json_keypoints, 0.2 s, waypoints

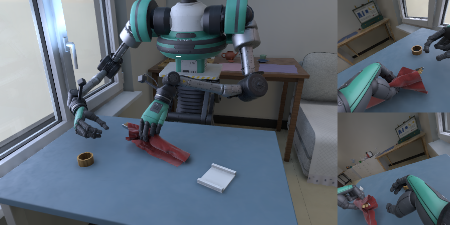R 483 -221 76, 1 91 -42, 100 -1 0, 32, tips 15 23 124, 24 70 125, 6 70 125, -10 40 66, -21 39 59. L 461 -61 59, -2 -26 -96, -100 6 1, 0, tips 15 -36 124, 24 -51 126, 5 -49 127, -10 -43 56, -22 -42 50. Base. Camera 1180 264 478, -88 -29 -39, -30 95 -3
{"right": {"points": [481.5, -330.3, 126.1, 456.3, -221.1, 75.7, 508.7, -221.7, 75.6], "thumb": [15.2, 22.7, 124.4], "index": [23.8, 69.7, 125.4], "middle": [6.5, 70.4, 125.2], "ring": [-10.0, 40.4, 66.2], "little": [-21.5, 39.0, 59.5]}, "left": {"points": [463.7, -29.4, 174.3, 451.2, -60.6, 58.6, 471.2, -61.7, 58.5], "thumb": [14.6, -35.8, 124.5], "index": [24.4, -50.6, 125.6], "middle": [5.4, -49.1, 126.6], "ring": [-9.9, -43.2, 55.8], "little": [-21.6, -41.6, 50.5]}, "base": [0.0, 0.0, 0.000]}

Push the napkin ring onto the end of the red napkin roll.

{"right": {"points": [472.2, -330.0, 120.6, 449.6, -218.4, 76.3, 495.8, -218.8, 76.0], "thumb": [15.2, 26.7, 124.4], "index": [23.9, 66.3, 125.4], "middle": [6.5, 67.0, 125.2], "little": [-20.7, 39.1, 59.1]}, "left": {"points": [463.6, -29.5, 174.2, 451.2, -60.5, 58.5, 471.2, -61.6, 58.4], "thumb": [15.9, -49.4, 120.7], "index": [22.1, -43.5, 122.8], "middle": [5.7, -41.8, 122.3], "ring": [-10.0, -43.4, 55.6], "little": [-20.9, -40.8, 51.1]}, "base": [0.1, -0.1, 0.000]}
